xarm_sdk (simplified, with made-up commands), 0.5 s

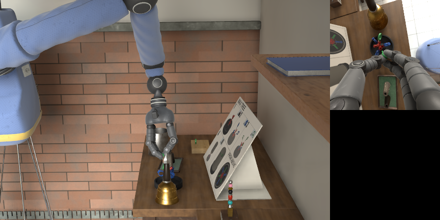R 653 -210 106, 3 -38 -92, -93 33 -17, 0, tips 0 -7 176, 15 4 177, -15 4 178. Base. Camera 496 -1908 721, 10 96 -25, 99 -10 -1
arm.set_servo_cartesian([653.2, -210.3, 106.2, -169.8, -20.0, -113.1])
arm.set_gripper_position(0)
arm.move_thumb(0.0, -6.9, 175.6)
arm.move_index(15.2, 4.4, 177.0)
arm.move_middle(-15.2, 4.0, 178.0)
base.move(0.0, 0.0, 0.0)

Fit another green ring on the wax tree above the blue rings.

arm.set_servo_cartesian([657.8, -224.1, 91.5, -169.8, -20.0, -113.1])
arm.move_thumb(0.0, -1.6, 173.6)
arm.move_index(15.2, 1.2, 176.0)
arm.move_middle(-15.2, -1.7, 174.8)
